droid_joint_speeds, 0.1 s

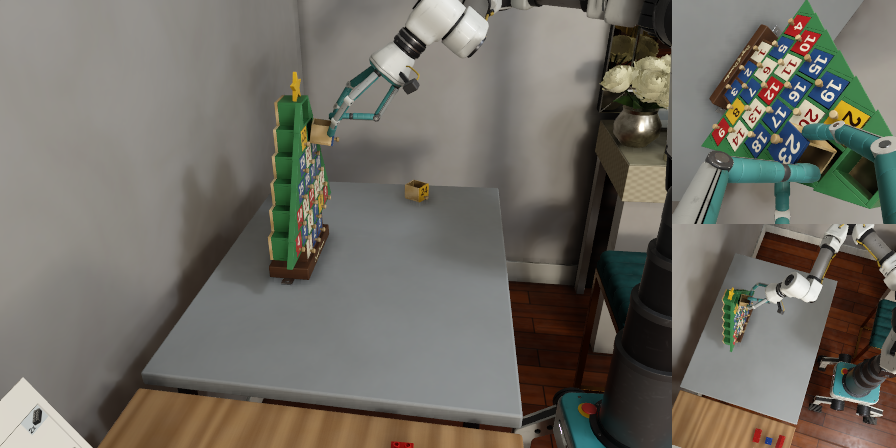R joints 96 48 -101 126 48 -74 83, 656 -127 282, 65 4 -76, 76 5 65, 44, tips 0 30 179, 25 12 202, -25 12 202. Torso joints 385. Camera 515 976 653, 12 -88 -47, -99 -12 -5

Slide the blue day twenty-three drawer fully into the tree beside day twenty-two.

[0.11, -0.22, 0.11, -0.27, 0.49, -0.19, 0.03, 0.83, 0.000, 0.000, 0.000, 0.000, 0.000, 0.000, 0.000, 0.000, 0.000, 0.000]
